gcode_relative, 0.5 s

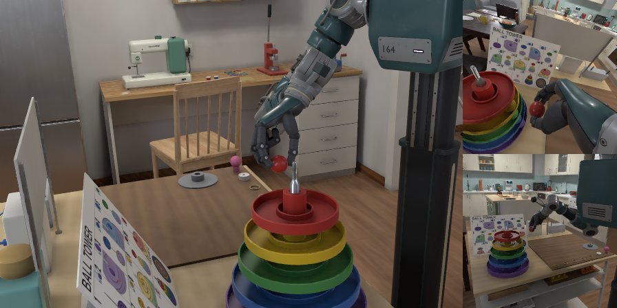R 473 -44 257, 23 32 -92, 82 -57 1, 30, tips 15 23 124, 24 67 126, 7 68 126, -10 42 56, -22 42 51. Base. Camera 1191 636 616, -62 -71 -33, -74 67 -5

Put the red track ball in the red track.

G91 G1 X52.1 Y66.2 Z0.8 A0.0 B-0.3 C10.3 S15.5
